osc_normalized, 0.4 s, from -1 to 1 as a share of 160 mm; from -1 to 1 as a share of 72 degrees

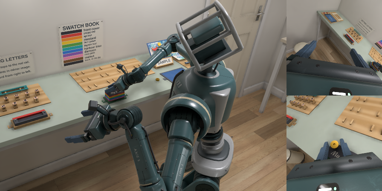R 558 -181 67, 79 7 -61, 10 -100 1, 37. L 367 429 315, 88 0 -48, 9 -98 17, 110. Base. Camera -64 1063 934, 26 -80 -54, -93 -36 7

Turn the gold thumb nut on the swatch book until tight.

[0.013, -0.004, -0.018, -0.033, 0.172, 0.094, 0.33, 0.000, 0.000, 0.000, 0.000, 0.000, 0.000, -1.00, 0.000, 0.000, 0.000]
